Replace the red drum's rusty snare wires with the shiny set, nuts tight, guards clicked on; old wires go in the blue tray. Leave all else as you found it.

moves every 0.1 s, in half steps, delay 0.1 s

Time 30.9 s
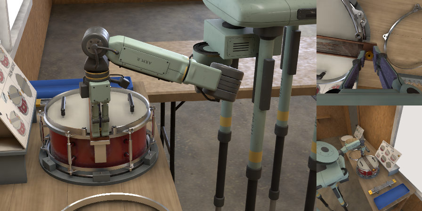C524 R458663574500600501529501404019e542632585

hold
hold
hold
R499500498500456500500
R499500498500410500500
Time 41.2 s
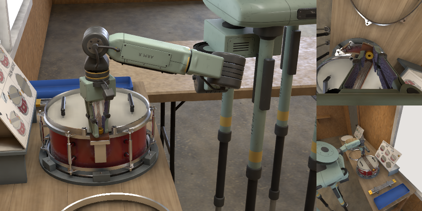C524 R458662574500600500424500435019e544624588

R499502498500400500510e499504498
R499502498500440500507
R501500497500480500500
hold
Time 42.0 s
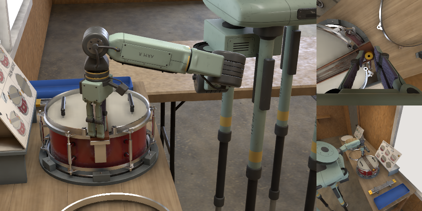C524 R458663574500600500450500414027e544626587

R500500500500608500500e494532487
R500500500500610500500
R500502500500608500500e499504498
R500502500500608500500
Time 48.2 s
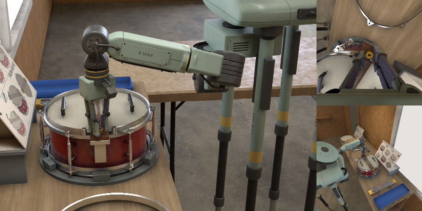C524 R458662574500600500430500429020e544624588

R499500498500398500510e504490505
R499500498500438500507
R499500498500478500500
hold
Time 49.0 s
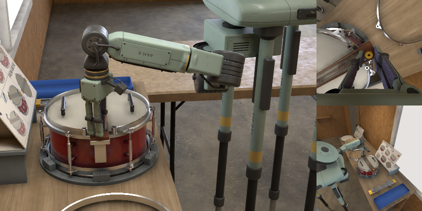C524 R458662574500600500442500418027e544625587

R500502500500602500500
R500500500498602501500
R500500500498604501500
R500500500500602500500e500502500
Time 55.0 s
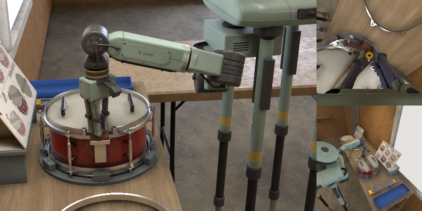C524 R458662574500600500435500424019e544624588

hold
hold
hold
hold
R500494500
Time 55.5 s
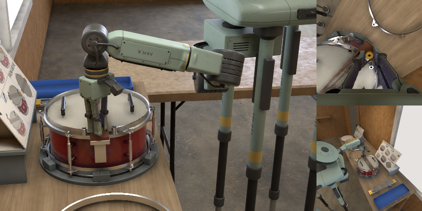C524 R458661574500600500437500422019e544623588

R503488501500504500500
R505484509500514500500
R509482520500528500500
R520486540500554500500
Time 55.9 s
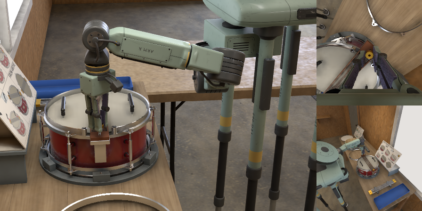C524 R459657578500600500425500434019e544622589

R527494556500578500500
R532500563500588500500e526528489
R531502568502592499500e519534487
R531502568501594497500e525510498
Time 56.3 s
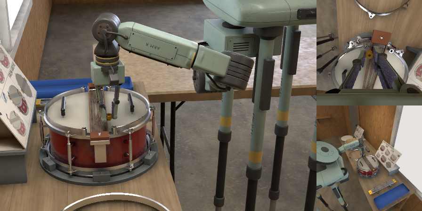C524 R465657590499600499401499487019e550627587

R532506563501588497500e524500503
R525516549502568499500
R515528531502544499500
R507534515502522499500e510506499
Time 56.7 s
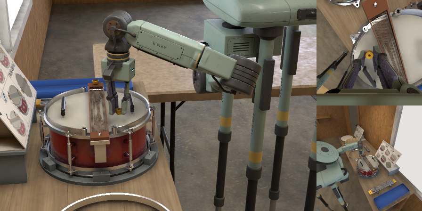C524 R470660601500600500407500538019e554630586

R501530504e515486508
R500520500e511488507
R500512500
hold
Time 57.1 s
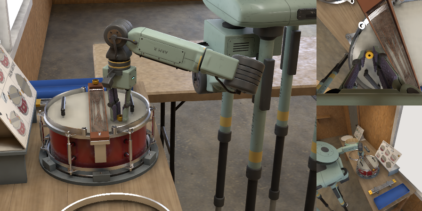C524 R470665601500600500409500541019e557628587

hold
R500502500500500500512
hold
hold
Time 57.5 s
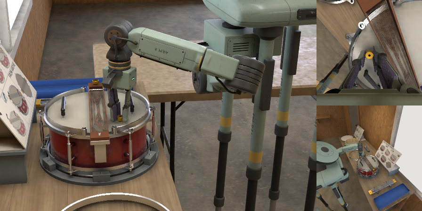C524 R470665601499600500409500541023e557628587

hold
hold
hold
R500494500
R500482500
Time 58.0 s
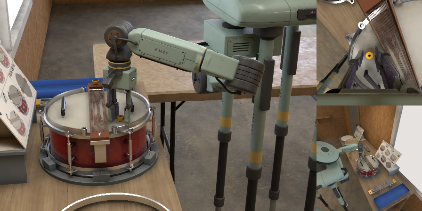C524 R470665601500600500409500541032e557628587

R499464503500502500500
R499448504500506500500
R496450512499524498500
R489468529499552498500
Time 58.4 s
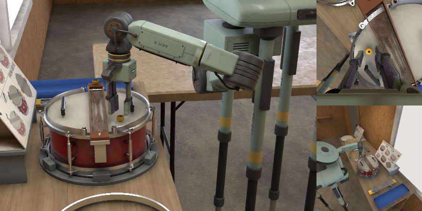C524 R470655603500600500412500548032e554624589

R481484544500580500500
R480496553500596500500e463502496
R478500556500600500500e459502497
R477500558500604500500e458498499
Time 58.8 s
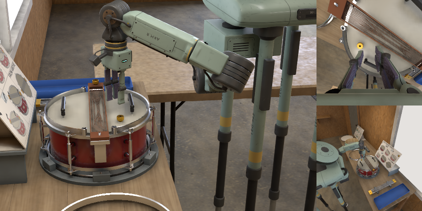C524 R466653614500600500462500593032e546625587

R477502556500604500500e456502500
R478502556500604500500e454504501
R478502556502602499500e454502502
R477500558502604499500e453498505
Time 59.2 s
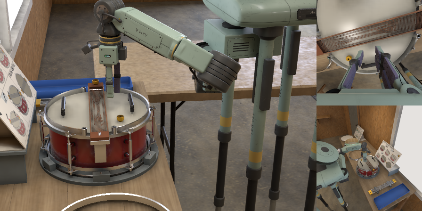C524 R461654626500600500540500591032e535626588

R478500556500604500500e452496508
R478502556500602500500e445508506
R478502556500602500500e451500510
R477502556500604500500e447504511
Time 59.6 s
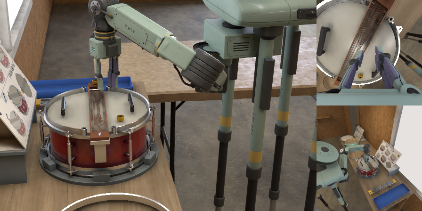C524 R456654639500600500594500535032e524625590

R477500558500604500500e448500515
R478500556502602499500e446504516
R478500556502602499500e451498518
R478502556501602502500e450500521
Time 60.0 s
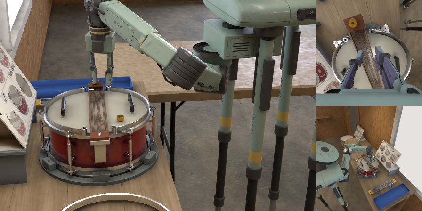C524 R451654651500600500591500458032e512625593

R479502558501604502500e447504524
R477502558500604500500e448498528
R479506551500594500500e447508526
R485512539500570500500e459516516
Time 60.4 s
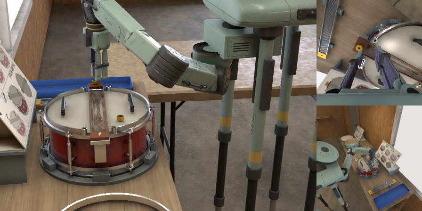C524 R447654663500600499543499410032e500626599

R491522524502546499500e485504507
R497532509500520500500e508496497
R500532500e508504493
R500524500e504508492
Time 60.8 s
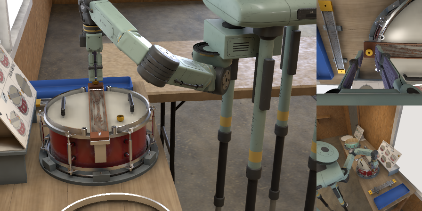C524 R445661667500600499516499401032e498627600

R500514500502498499481e503506495
R500506500
hold
hold
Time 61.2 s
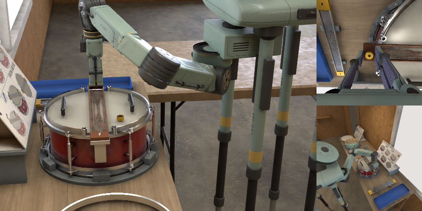C524 R445663667500600500516500401024e499628599

hold
hold
R499500498501500502492
hold
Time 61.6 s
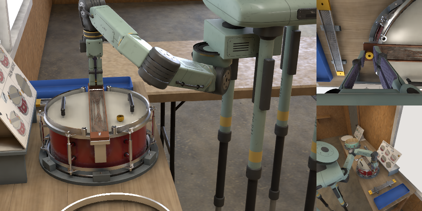C524 R445663667500600500517500401020e499628599

hold
hold
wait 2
R499500498500456500500
R499500498500412500500
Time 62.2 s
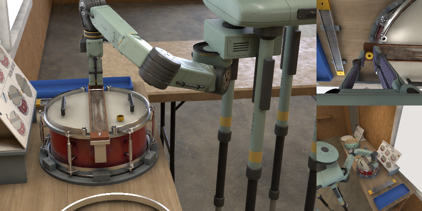C524 R445663667500600500538500408020e500626599

R499500498500394500500
R499500498500394500500e515476506
R499500498500394500500e498502501
R501500497500394500500e498500501
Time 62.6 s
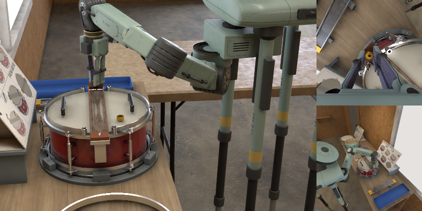C524 R445663667500600500589501454020e503621600

R501500497500394500500e501496502
R501500497499394498500e500500500
R501500497499394498500e500500500
R502500499500394500500e500500500
